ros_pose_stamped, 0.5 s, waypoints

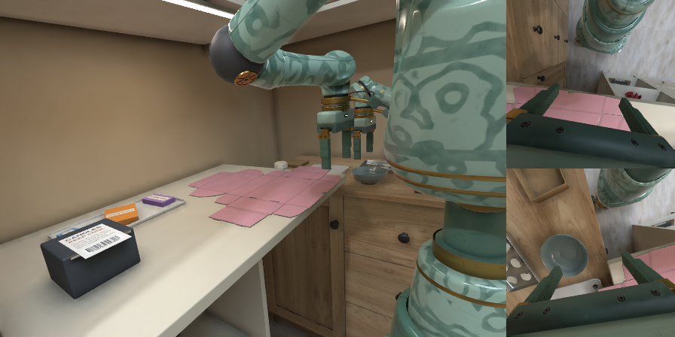R 318 -352 934, 0 0 -100, 0 100 0, 110. L 281 -49 983, 0 0 -100, 0 100 0, 110. Base. Camera 2 574 1145, 65 -72 -25, -75 -65 -10
right_pose: {position: {x: 0.3180, y: -0.3521, z: 0.9338}, orientation: {x: 0.000, y: -1.000, z: -0.001, w: 0.001}}
right_gripper: {position: 0.1100}
left_pose: {position: {x: 0.2807, y: -0.0495, z: 0.9829}, orientation: {x: 0.000, y: 1.000, z: 0.001, w: 0.001}}
left_gripper: {position: 0.1100}
base: {forward: 0.0000, left: 0.0000, turn_left: 0.000}

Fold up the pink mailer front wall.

right_pose: {position: {x: 0.3182, y: -0.3514, z: 0.9166}, orientation: {x: 0.000, y: -1.000, z: 0.000, w: 0.000}}
left_pose: {position: {x: 0.2810, y: -0.0491, z: 0.9651}, orientation: {x: 0.000, y: 1.000, z: 0.000, w: 0.000}}
base: {forward: 0.0000, left: 0.0001, turn_left: 0.000}
